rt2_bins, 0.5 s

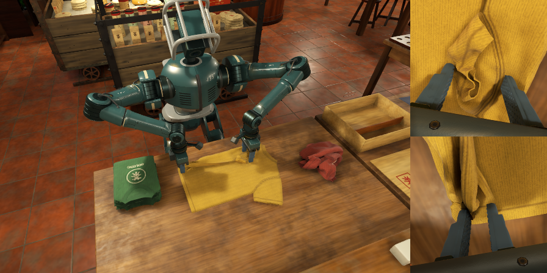R 369 -160 817, 0 0 -100, 100 -2 0, 21. L 391 147 817, 1 0 -100, -100 -1 -1, 60. Base. Camera 1102 -277 1691, -70 22 -68, 32 95 -2

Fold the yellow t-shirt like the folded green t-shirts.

0 113 128 128 128 128 128 205 113 128 128 128 128 128 116 128 128 128
